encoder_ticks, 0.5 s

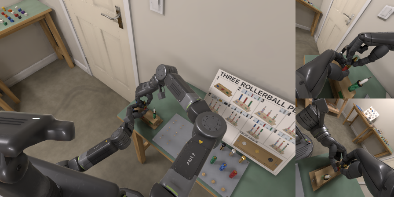R joints 91 23 -90 67 120 -71 -66, 539 -48 100, -1 -2 -100, -22 97 -1, 5, tips 14 36 124, 24 56 125, 6 55 125, -10 40 63, -21 39 58. L joints 20 1 -47 102 -45 -60 133, 536 -47 59, 73 -61 -32, -64 -77 0, 9, tips 14 -35 124, 24 -59 125, 6 -60 125, -10 -43 56, -22 -42 51. Torso joints 244. Base. Camera 17 -259 868, 57 21 -79, 29 -96 -5
3087,2315,1025,2805,3418,1241,1299,5,14,36,124,24,56,125,6,55,125,-10,40,63,-21,39,58,2275,2058,1517,3205,1535,1371,3561,9,14,-35,124,24,-59,125,6,-60,125,-10,-43,56,-22,-42,51,244,0,0,2048

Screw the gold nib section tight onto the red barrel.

3243,2410,794,3106,3121,1613,2117,0,17,46,121,23,50,123,6,50,123,-10,40,58,-21,40,54,2276,2057,1518,3205,1536,1370,3560,0,16,-47,121,23,-53,123,6,-53,123,-11,-43,56,-22,-42,51,243,0,0,2048
